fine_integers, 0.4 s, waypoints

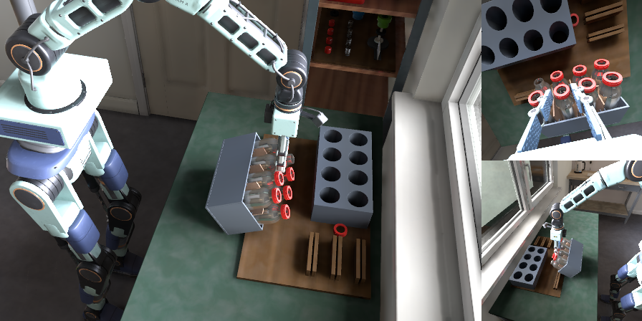R 606 34 174, 0 0 -100, 5 -100 0, 46. Base. Camera 669 -811 1101, -13 65 -75, 98 21 1
60552,3370,17363,-31397,-713,14,4552,0,0,0

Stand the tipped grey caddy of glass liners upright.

60508,3361,17444,-31396,-713,15,3247,4,-8,-5
